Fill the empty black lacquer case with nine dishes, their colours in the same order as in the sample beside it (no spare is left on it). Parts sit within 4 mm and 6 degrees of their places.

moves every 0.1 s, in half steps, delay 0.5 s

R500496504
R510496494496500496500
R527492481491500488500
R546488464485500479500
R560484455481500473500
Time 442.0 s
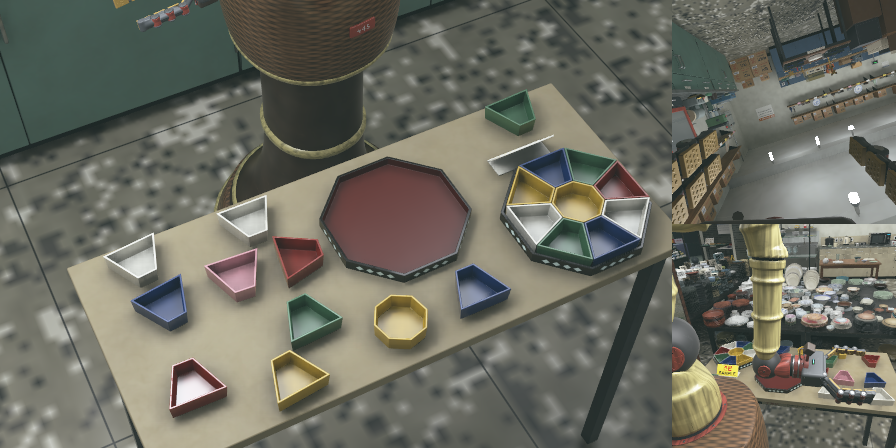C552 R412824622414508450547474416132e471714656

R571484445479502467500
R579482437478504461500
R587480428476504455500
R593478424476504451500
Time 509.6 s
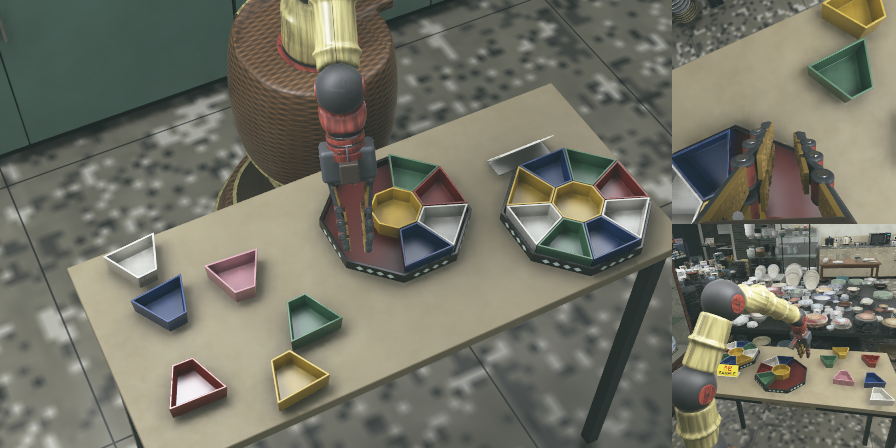C552 R508886544510592462401507490022e496774665

R460526456
R485520477
R500508496
R502498502
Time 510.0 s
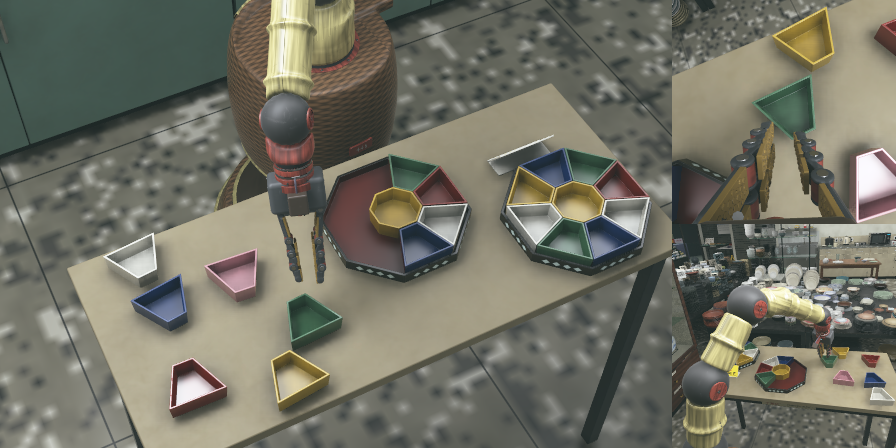C552 R488887528510592462401506489022e489780652

hold
hold
hold
hold
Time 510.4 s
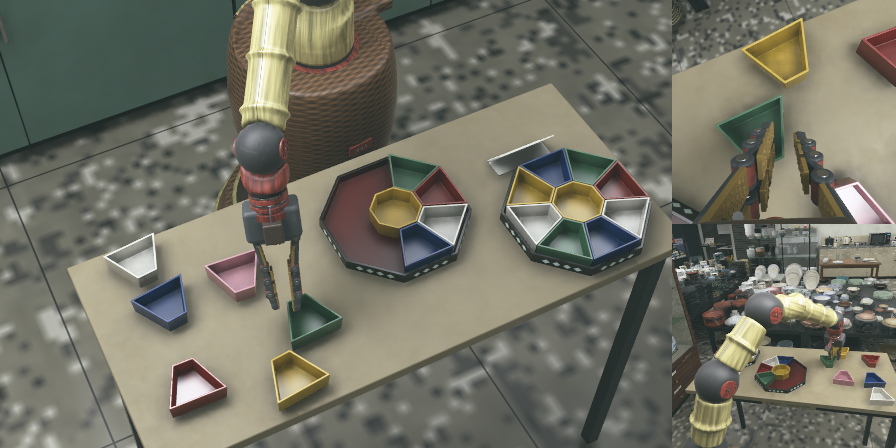C552 R480893520510592462401506487022e484786642

hold
R502496502
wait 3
R502498502
R502502502
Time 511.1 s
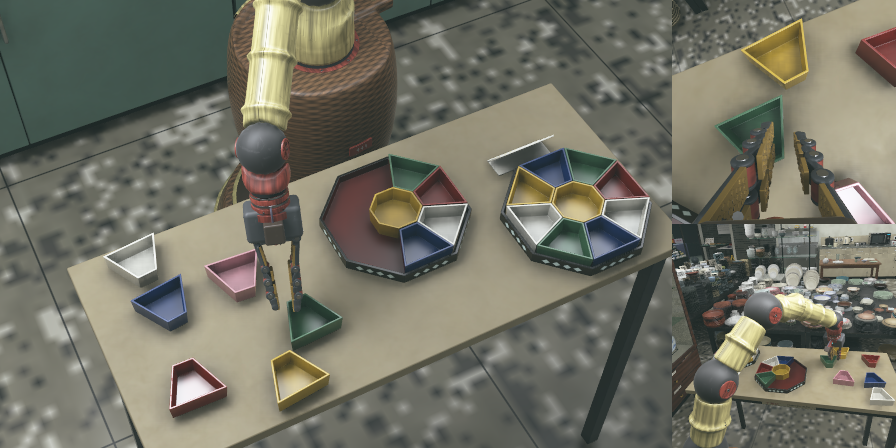C552 R480893520510592462401506488022e484786642

R502506500
R502506498
R502506498
R502506498
R502506498502500500500
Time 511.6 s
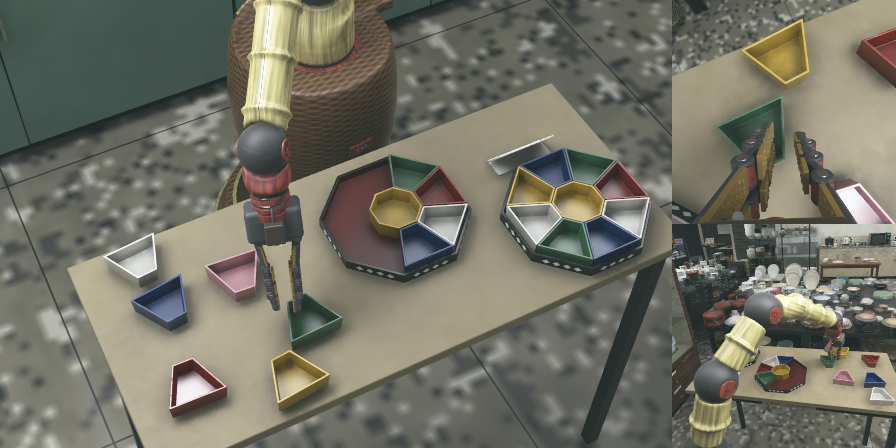C552 R481893519510592462401506488022e485786642

R502506498
R502506498
R504506500
R504506500
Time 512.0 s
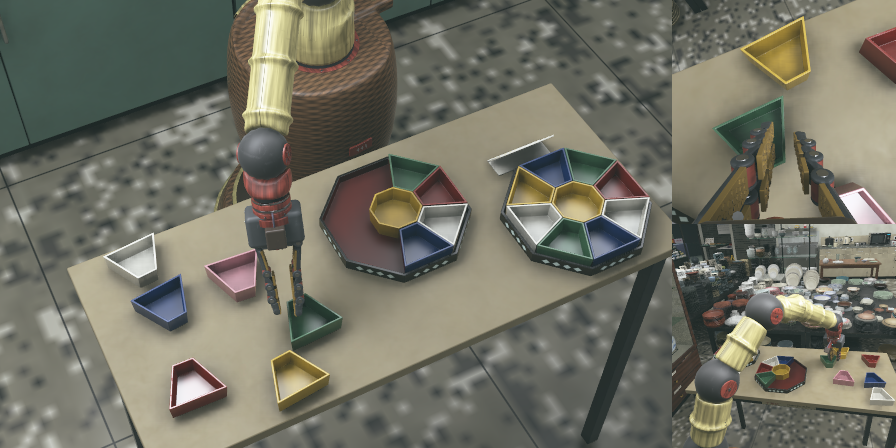C552 R481895519510592462401506488022e485787641

R502508498
R502508498
R502506498
R502506498
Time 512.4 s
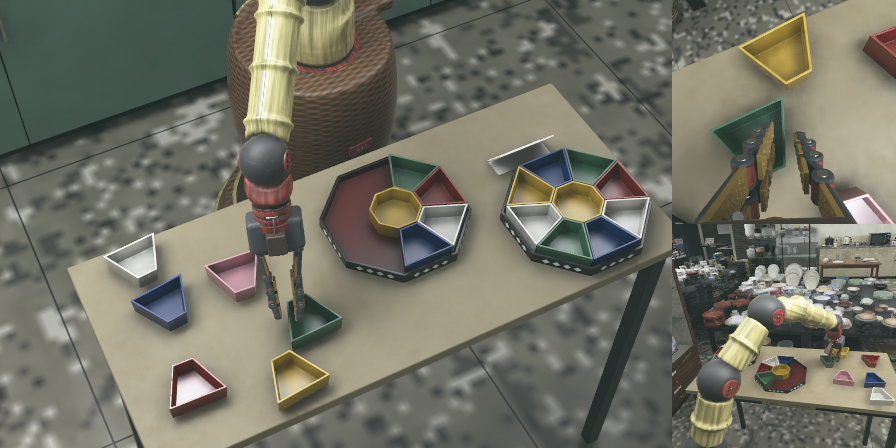C552 R481897518510592463401506488022e485789639

R502506498
R502506498
R502506498
R500504500
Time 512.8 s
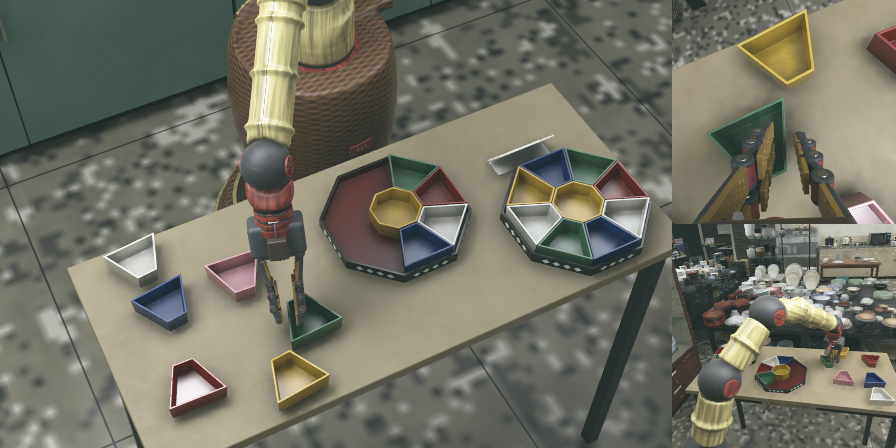C552 R482899517510592463401506488022e485790638

hold
hold
R500496502500500500478
hold
